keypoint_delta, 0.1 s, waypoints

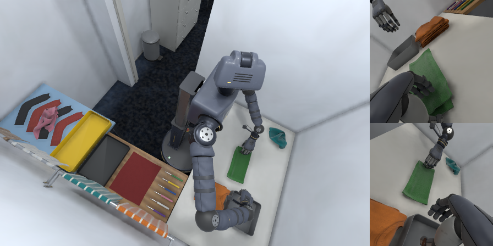R 485 1123 -46, 1 99 -12, 61 9 79, 44, tips 15 17 124, 21 76 125, 4 77 125, -12 77 121, -28 79 109. L 629 1274 315, -5 99 -10, 40 11 91, 48, tips 15 -15 124, 21 -79 126, 4 -79 125, -12 -79 122, -28 -80 110. Base. Camera 2085, 11 92 38, 99 -12 0

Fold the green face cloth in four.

R500500500496500497502501504t500500500i500501500m500501500l500500500 L499504497499499499503502507t500500500r500500500l500500500 B500500500
